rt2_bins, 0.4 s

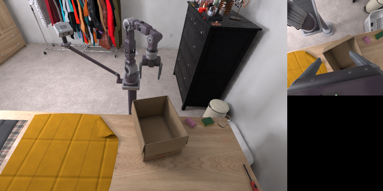R 320 140 450, 1 -1 -100, 1 100 0, 110. Camera 1119 80 1038, -72 2 -69, -1 100 4

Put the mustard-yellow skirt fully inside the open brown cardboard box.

0 161 75 102 120 114 112 0
